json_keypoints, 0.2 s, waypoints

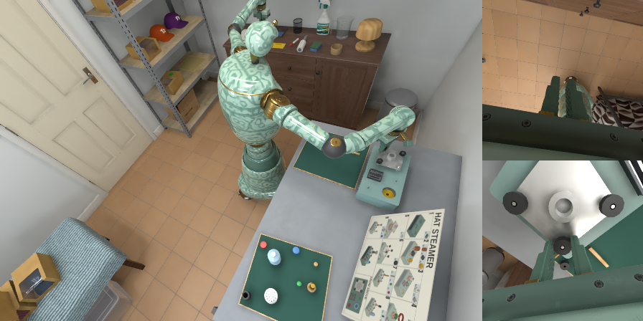R 470 -533 107, 0 0 -100, -99 -17 0, 24. L 364 660 233, -1 0 -100, 62 -78 -1, 11. Base. Camera -218 -971 1072, 4 58 -81, 92 -33 -19
{"right": {"points": [470.6, -533.3, 226.7, 492.2, -529.2, 106.7, 448.6, -536.5, 106.8]}, "left": {"points": [365.2, 659.2, 353.0, 373.6, 647.7, 232.9, 354.5, 671.8, 233.1]}, "base": [0.0, 0.0, 0.000]}

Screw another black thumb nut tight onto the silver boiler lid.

{"right": {"points": [470.9, -533.2, 226.4, 490.1, -540.0, 106.3, 451.2, -527.5, 106.4]}, "left": {"points": [365.2, 658.9, 353.2, 373.6, 647.3, 233.1, 354.5, 671.4, 233.3]}, "base": [-0.1, -0.1, 0.000]}
